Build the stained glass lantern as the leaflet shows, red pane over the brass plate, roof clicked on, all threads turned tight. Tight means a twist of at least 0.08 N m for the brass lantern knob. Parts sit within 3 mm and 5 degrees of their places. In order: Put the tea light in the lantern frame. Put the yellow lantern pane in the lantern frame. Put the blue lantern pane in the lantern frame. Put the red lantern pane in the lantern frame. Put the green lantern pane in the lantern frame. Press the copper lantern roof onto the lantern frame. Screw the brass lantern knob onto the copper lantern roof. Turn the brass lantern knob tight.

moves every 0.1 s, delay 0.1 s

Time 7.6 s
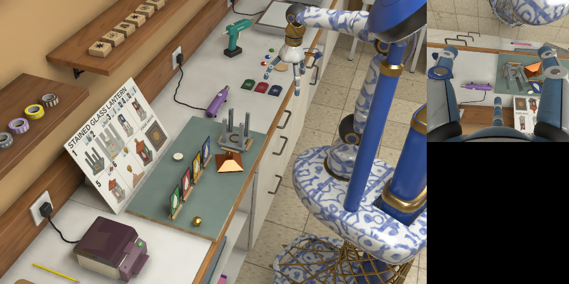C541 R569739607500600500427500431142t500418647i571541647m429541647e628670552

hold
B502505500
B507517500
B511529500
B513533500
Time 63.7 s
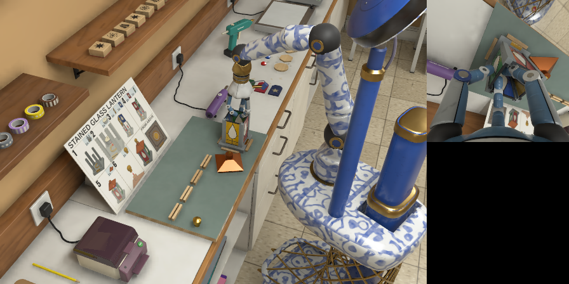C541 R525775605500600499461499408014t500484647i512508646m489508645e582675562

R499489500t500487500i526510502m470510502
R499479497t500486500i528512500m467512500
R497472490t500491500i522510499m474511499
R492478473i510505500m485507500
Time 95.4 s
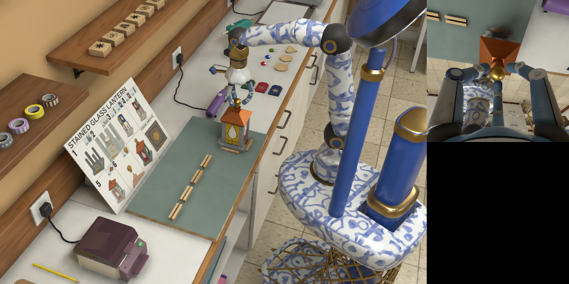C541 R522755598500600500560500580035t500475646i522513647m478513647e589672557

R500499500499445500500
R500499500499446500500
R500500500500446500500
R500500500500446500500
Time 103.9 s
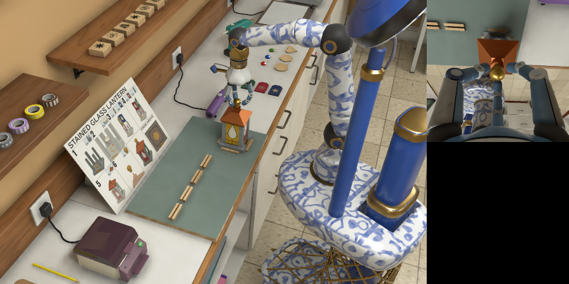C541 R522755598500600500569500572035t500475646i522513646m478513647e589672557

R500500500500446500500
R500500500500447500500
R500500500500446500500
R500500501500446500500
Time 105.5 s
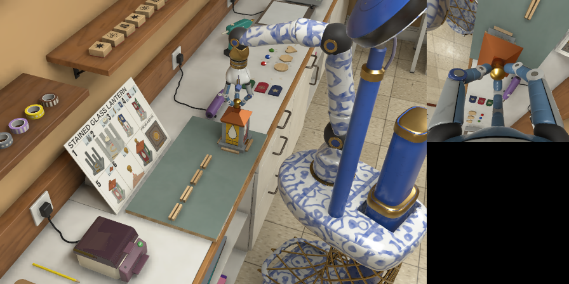C541 R522755598500600500416500554026t500479646i519510647m482510647e589672558

R500500500500507500500t500501500i499500500m501499500
R500500500500519500500t500506497i493496496m506496496
R500500500500531500500t500510496i487493494m511493494
R500500500500536500500t500511495i487492493m512493493
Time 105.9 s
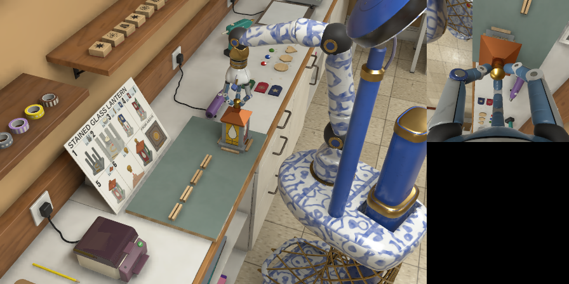C541 R522755598500600500428500570024t500479646i518510646m484509647e589672558

R500499500500537500500t500511495i486492493m513492492
R500499500500537500500t500513494i485491492m515491491
R500499500500537500500
R500499500500533500500i485491492
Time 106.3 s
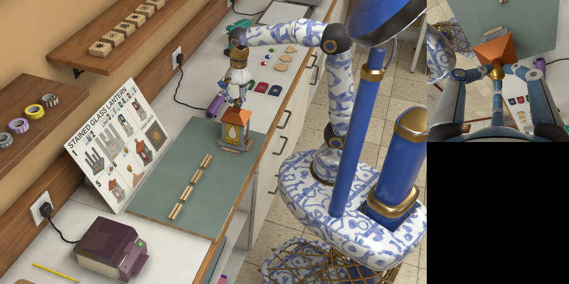C541 R522756598500600500476501597022t500480646i517509646m484509646e589672557

R500499500501527500500
R500499500501525500500
R500499500500525500500
R499499500500525500500
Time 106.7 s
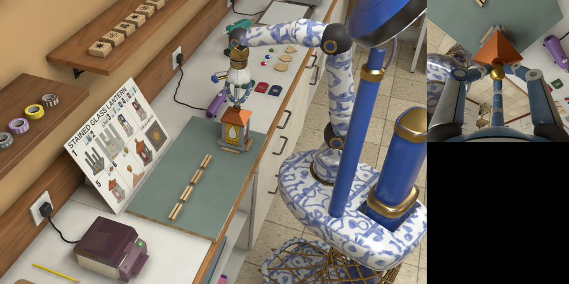C541 R523756598500600500518500598022t500480646i517509646m485509646e589672557

R499499500500525500500
R499499500500525500500
R499499500500525500500
R499499500501525500500
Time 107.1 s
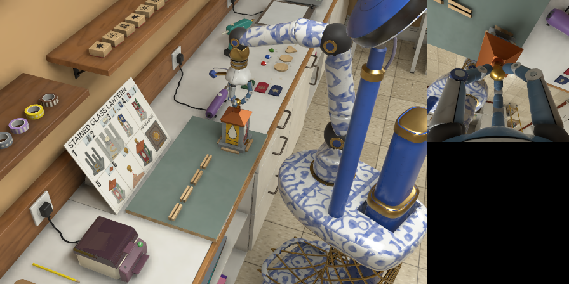C541 R523756598500600499553500585022t500480646i517509646m485510646e589672557

R499499501501524500500
R499499501500518500500i483493492m513487492
R500499500500512500500i483495492m513485491
R500499500500509500500
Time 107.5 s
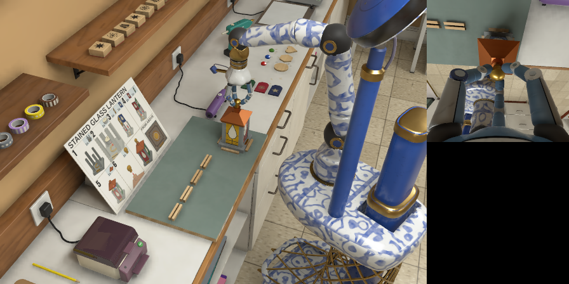C541 R522756598500600500576500565022t500480646i517506646m486513646e588672557

R500499500500508500500i483497493m512483491
R500500500500498500500
Ri483498493m511481491
hold
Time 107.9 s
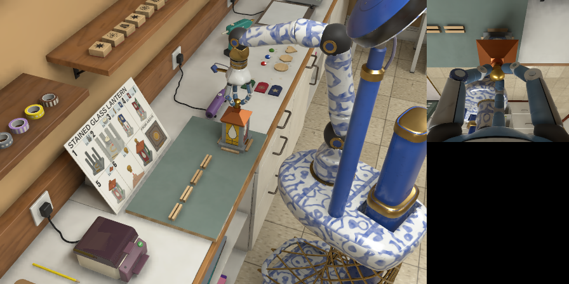C541 R522756598500600500578500562022t500480646i517506646m486512646e588672557

hold
Ri483498492m511480490
Rt500509497i489498496m509489494
R500499500500501500500t500502499i497499499m502497499
Rt500499500i501500500m499500500
R500500499500501500500t500499500i501500500m499500500
R500498499500501500500t500498500i502501500m498500500
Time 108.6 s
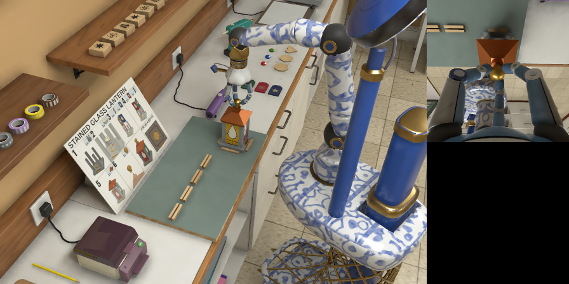C541 R522755598500600500578500562025t500478646i518508646m485513647e588672557

R500494500500500500500t500498500m498501500
R500488500500499500500t500493500i506505500m492503500
R501478500t500488500i511508500m488505500
R505470498t500484500i514510500m484506500
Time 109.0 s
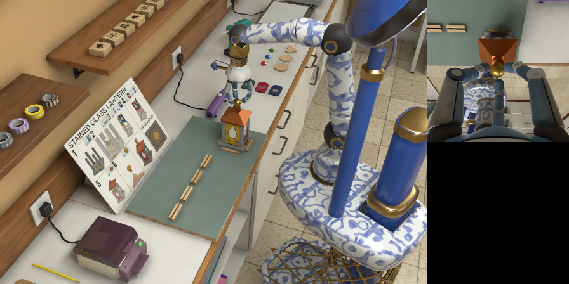C541 R522752598500600500578500562035t500473647i522510646m480515647e589672556

R513466495t500482500i516510500m483507500
R521468492t500483500i515510500m484508500
R527476490t500490500
R526484490
